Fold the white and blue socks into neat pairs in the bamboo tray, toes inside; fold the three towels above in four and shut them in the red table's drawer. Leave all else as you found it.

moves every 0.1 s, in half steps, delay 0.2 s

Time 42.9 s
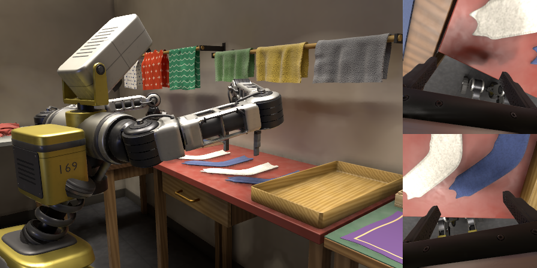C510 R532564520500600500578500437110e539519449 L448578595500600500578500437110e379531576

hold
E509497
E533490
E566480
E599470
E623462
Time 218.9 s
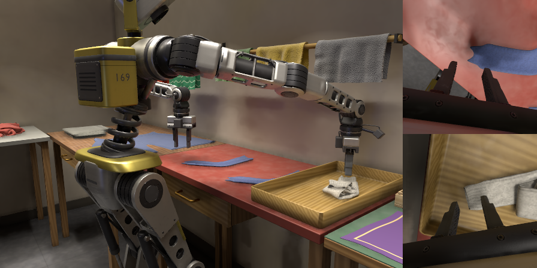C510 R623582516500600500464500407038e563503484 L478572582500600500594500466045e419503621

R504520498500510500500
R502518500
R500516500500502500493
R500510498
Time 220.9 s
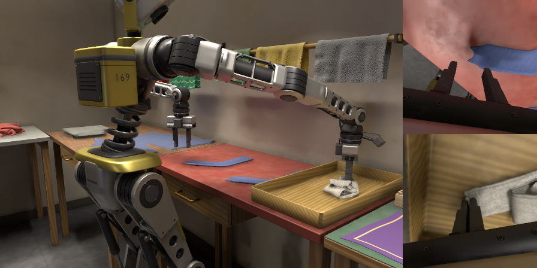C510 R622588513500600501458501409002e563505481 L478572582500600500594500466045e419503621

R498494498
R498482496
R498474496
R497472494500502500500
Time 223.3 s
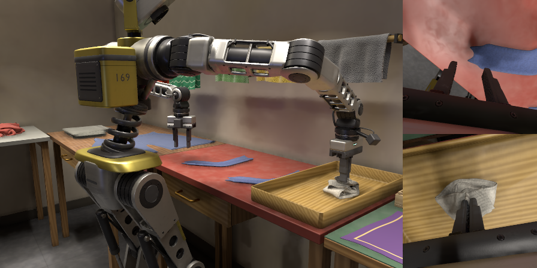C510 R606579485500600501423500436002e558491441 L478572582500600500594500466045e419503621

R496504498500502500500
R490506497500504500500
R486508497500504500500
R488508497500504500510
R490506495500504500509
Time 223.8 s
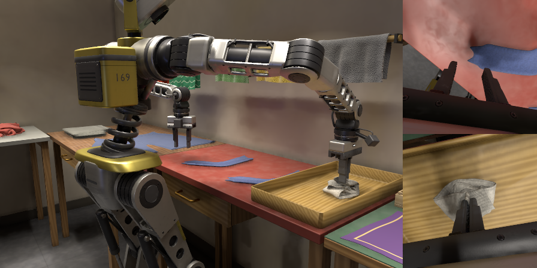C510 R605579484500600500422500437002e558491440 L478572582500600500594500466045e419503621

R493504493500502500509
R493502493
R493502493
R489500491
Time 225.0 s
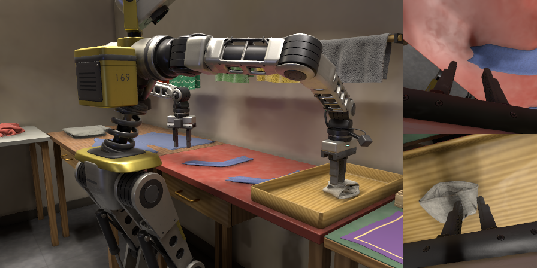C510 R599575480501600501421501438026e554488433 L478572582500600500594500466045e419503621

hold
R500500500
hold
R502498504500500500505
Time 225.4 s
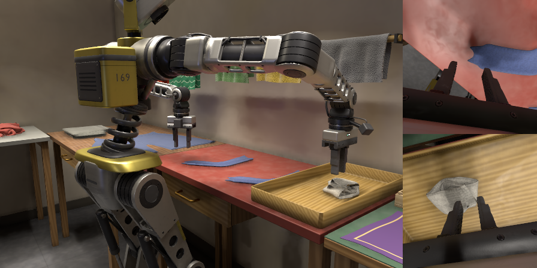C510 R599570480500600500421501438026e553488432 L478572582500600500594500466045e419503621

R506494523500502500500
R510488541500504500505
R511486551500504500500
R511486549500504500500
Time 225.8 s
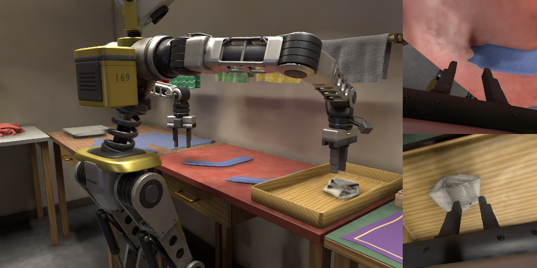C510 R600569485500600500420501440036e555488435 L478572582500600500594500466045e419503621

R505492531
R501496510
hold
hold
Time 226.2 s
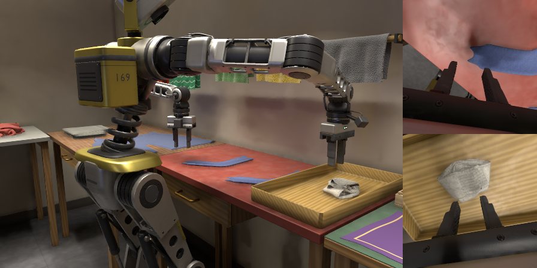C510 R602567491500600500419500441036e557489439 L478572582500600500594500466045e419503621

R495506493500486500500
R489510487500472500500
R486510483500464500500
R484510482500464500497
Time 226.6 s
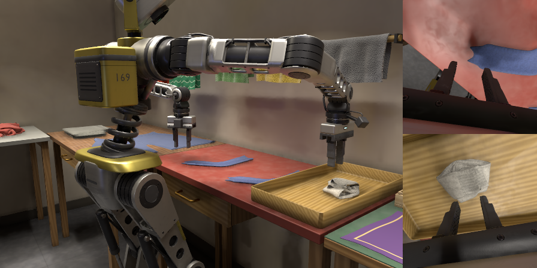C510 R601568490500600500426500433036e557489438 L478572582500600500594500466045e419503621

R483510484500464500500
R485510484500466500500
R486510483500466500500
R485510484500464500500
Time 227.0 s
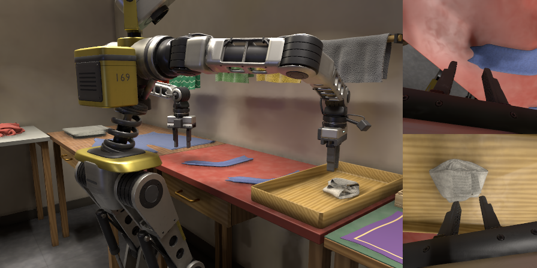C510 R597570487500600501446501416033e555489434 L478572582500600500594500466045e419503621

R485510484500464500500
R485510484500466500500
R483512484500466502500
R484510482500466502497
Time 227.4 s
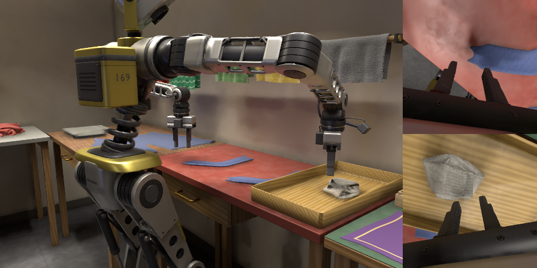C510 R595572484500600501467501406033e553488432 L478572582500600500594500466045e419503621

R485510484500466500500
R485510484500464500500
R484510482498464500500
R485512484500466500500
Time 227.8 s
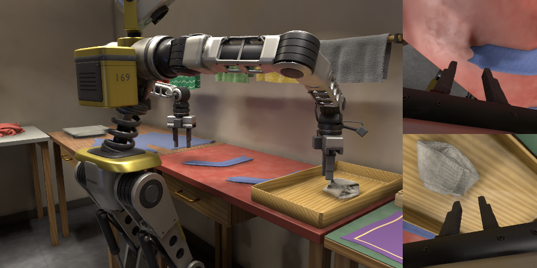C510 R591574480500600501495501400030e551488429 L478572582500600500594500466045e419503621

R491524491500470500500
R496536498500472500500
R500540500500472500500
R502538500500474500500
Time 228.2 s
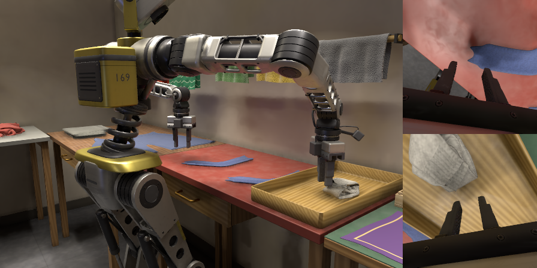C510 R589579478500600500519500402030e551488428 L478572582500600500594500466045e419503621

R502530500500484500500
R502520500500494500500
R502516502
R504514500
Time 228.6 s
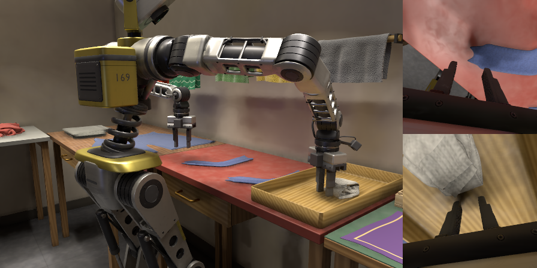C510 R589586478499600500531500405030e553490431 L478572582500600500594500466045e419503621

R512508503e509500511
R517502508e511498515
R523498510
R521500508
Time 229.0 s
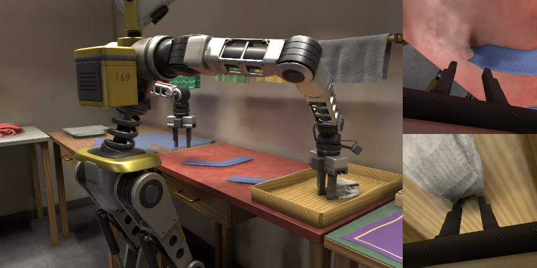C510 R591588478499600500531500405030e554491433 L478572582500600500594500466045e419503621

R523500508
R523500508
R523500510
R523500508
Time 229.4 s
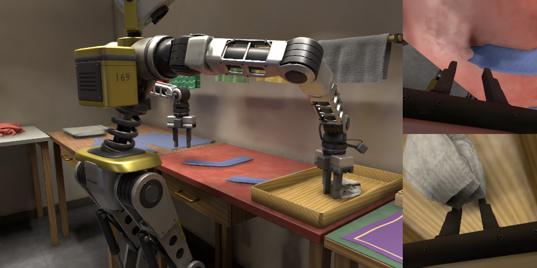C510 R596588480499600500531500405030e556491436 L478572582500600500594500466045e419503621

R521500508
R521500508
R523500510
R521500508
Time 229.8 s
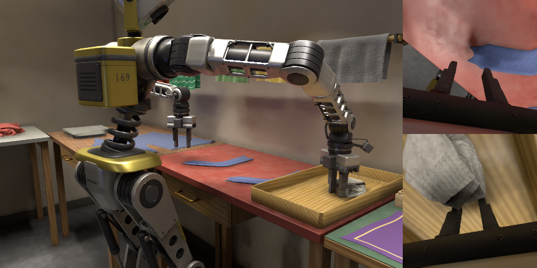C510 R601588482499600500531500405030e558492441 L478572582500600500594500466045e419503621

R514500505
hold
hold
hold
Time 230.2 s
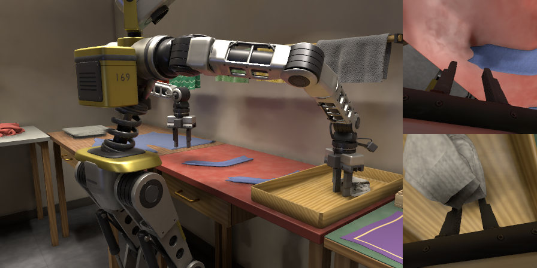C510 R604588484499600500531500405030e559493443 L478572582500600500594500466045e419503621

R510500503
R519500508
R523500510
R521500510
R521500510
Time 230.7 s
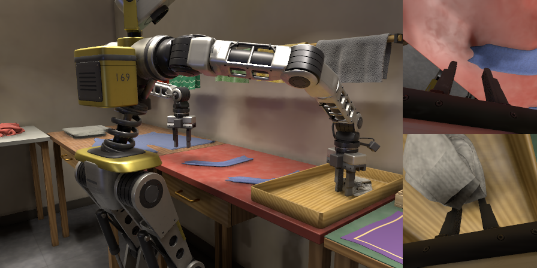C510 R607588485499600500531500405030e560494446 L478572582500600500594500466045e419503621

R523500510
R523500510
R523500510
R523500510
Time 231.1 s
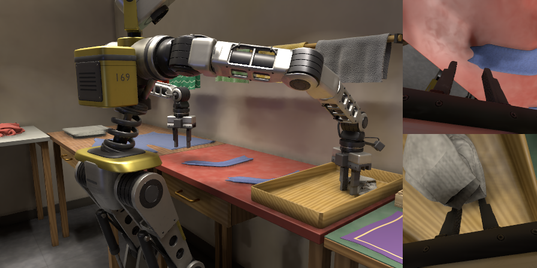C510 R612588487499600500531500405030e562496451 L478572582500600500594500466045e419503621

R523500510
R523500510
R517500508
R498492500
